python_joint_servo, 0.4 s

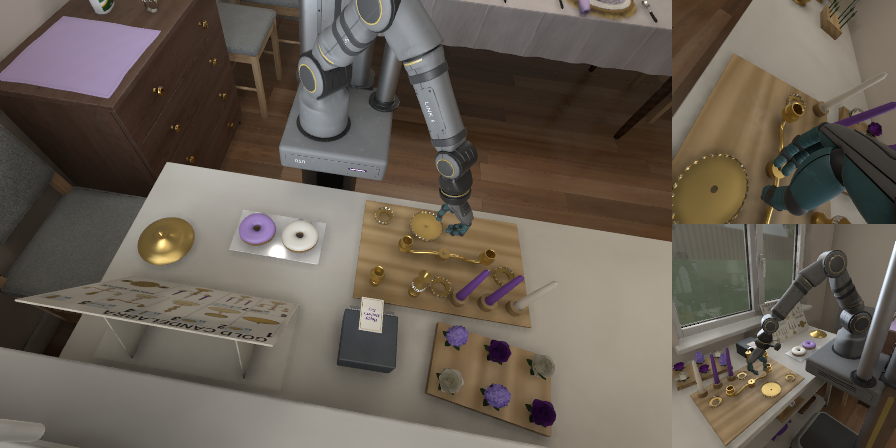R joints -49 27 5 113 2 20 -10, 296 350 890, -14 -25 -96, 46 84 -28, 22, tips 12 22 104, 18 57 105, 3 57 105. Torso joints 576. Base. Camera 775 109 1597, -52 -3 -86, -15 99 5
arm.servo_j([-0.850, 0.468, 0.090, 1.973, 0.032, 0.347, -0.173])
arm.gripper.move(0.022)
arm.move_thumb(0.012, 0.022, 0.104)
arm.move_index(0.018, 0.057, 0.105)
arm.move_middle(0.003, 0.057, 0.105)
torso.move(0.576)
base.move(0.000, 0.000, 0.000)

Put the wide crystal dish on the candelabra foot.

arm.servo_j([-0.960, 0.649, 0.026, 1.917, 0.007, 0.231, -0.052])
arm.gripper.move(0.023)
arm.move_middle(0.004, 0.057, 0.105)
